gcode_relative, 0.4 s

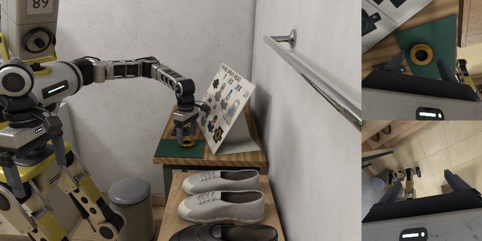R 332 -326 1050, 0 0 -100, 0 -100 0, 110. L 466 270 863, 0 0 -100, -30 -96 0, 83. Base. Camera 783 -708 1378, -30 87 -39, 95 31 -4

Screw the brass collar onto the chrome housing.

T2 G91 G1 X-0.4 Y0.5 Z-3.5
